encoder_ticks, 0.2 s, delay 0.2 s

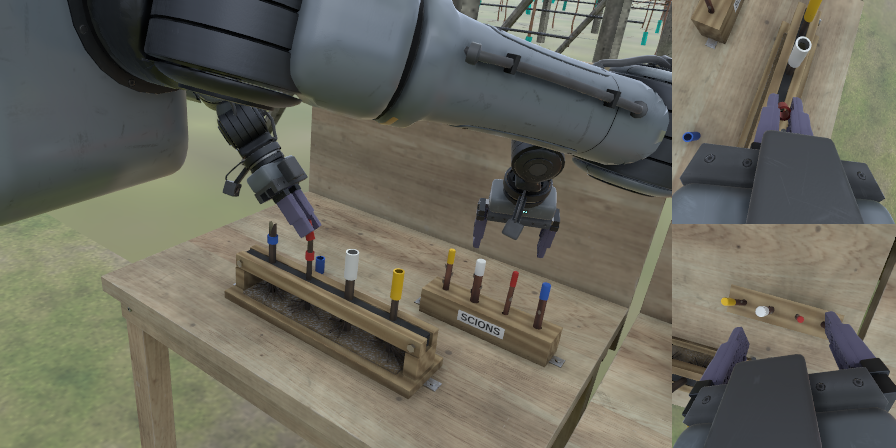R joints 72 39 -83 74 -55 -14 92, 655 -237 197, 38 18 -91, 42 -91 0, 94. L joints 55 43 -76 99 -47 1 53, 472 52 191, 7 -69 -72, -99 -16 5, 15. Torso joints 569. Base. Camera -220 -513 627, 73 53 -43, 61 -79 6
2862,2497,1100,2888,1417,1886,3094,94,2679,2543,1181,3176,1509,2065,2654,15,569,0,0,2048

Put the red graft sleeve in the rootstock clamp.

2862,2497,1100,2888,1417,1887,3094,94,2735,2490,1155,3179,1412,1970,2722,9,569,0,0,2048
